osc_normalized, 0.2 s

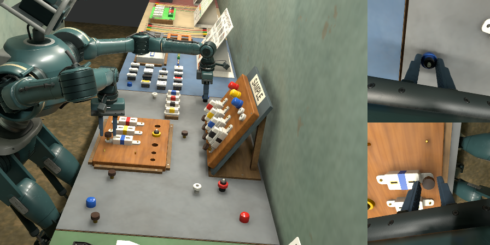R 292 -67 860, 1 0 -100, -95 -32 -1, 32. L 584 427 834, 5 1 -100, 14 -99 0, 29. Base. Camera 696 -1318 1595, -10 88 -46, 98 15 8

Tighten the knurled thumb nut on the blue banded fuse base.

[0.000, 0.000, 0.002, -0.003, 0.007, 0.712, 0.41, 0.000, 0.000, 0.000, 0.000, 0.000, 0.000, 1.00, 0.000, 0.000, 0.000]
